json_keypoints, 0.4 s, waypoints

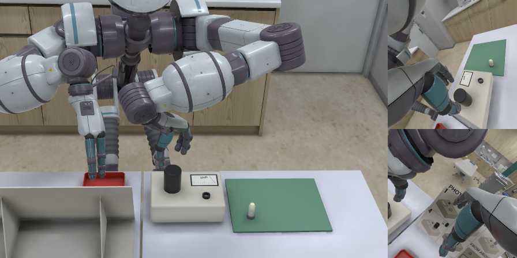R 610 -197 986, 0 0 -100, 100 0 0, 119, tips 21 -14 152, 30 130 154, 6 130 155. L 585 21 936, -1 0 -100, 57 -82 0, 66, tips 21 -15 153, 30 -101 155, 6 -101 154. Camera 1825 -280 1935, -78 23 -58, 25 97 5
{"right": {"points": [610.5, -197.5, 1106.0, 540.9, -197.5, 986.1, 679.9, -197.5, 985.9], "thumb": [21.3, -13.5, 151.9], "index": [30.0, 129.6, 153.6], "middle": [5.7, 130.2, 154.5]}, "left": {"points": [586.5, 21.5, 1055.5, 610.0, -13.7, 935.3, 560.9, 56.5, 935.7], "thumb": [21.4, -15.2, 153.2], "index": [29.8, -101.1, 154.8], "middle": [5.8, -101.4, 154.5]}}

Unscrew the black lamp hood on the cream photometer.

{"right": {"points": [609.9, -197.9, 1106.4, 540.4, -197.8, 986.5, 679.4, -197.9, 986.4]}, "left": {"points": [585.3, 27.5, 990.0, 610.3, -7.4, 870.1, 561.0, 62.5, 869.9], "thumb": [22.1, -14.9, 153.3], "index": [29.8, -100.9, 154.9], "middle": [5.8, -101.5, 154.5]}}
